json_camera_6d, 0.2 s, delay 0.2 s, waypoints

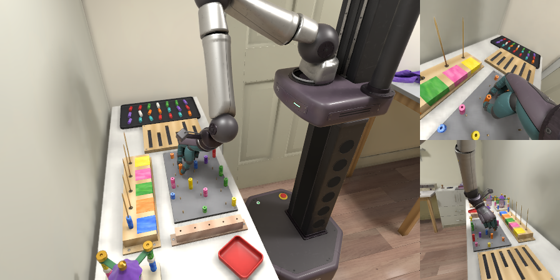R -91 89 869, -29 86 42, -48 -51 71, 1, tips 15 35 124, 16 58 126, 6 44 71, -9 40 62, -21 39 56. Base. Camera 611, -1 -81 -59
{"arm": {"position": [-0.091, 0.089, 0.869], "rotation": [-0.827, -0.002, -0.562, -0.483, -0.510, 0.712], "gripper": 0.001, "thumb": [0.015, 0.035, 0.124], "index": [0.016, 0.058, 0.126], "middle": [0.006, 0.044, 0.071], "ring": [-0.009, 0.040, 0.062], "little": [-0.021, 0.039, 0.056]}, "base": [0.000, 0.000, 0.000]}

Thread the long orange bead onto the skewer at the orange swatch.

{"arm": {"position": [-0.095, 0.054, 0.836], "rotation": [-0.827, -0.002, -0.562, -0.482, -0.510, 0.712], "gripper": 0.000, "thumb": [0.016, 0.041, 0.122], "index": [0.017, 0.050, 0.124], "middle": [0.006, 0.044, 0.066], "ring": [-0.010, 0.040, 0.058], "little": [-0.021, 0.039, 0.054]}, "base": [0.000, 0.000, 0.000]}
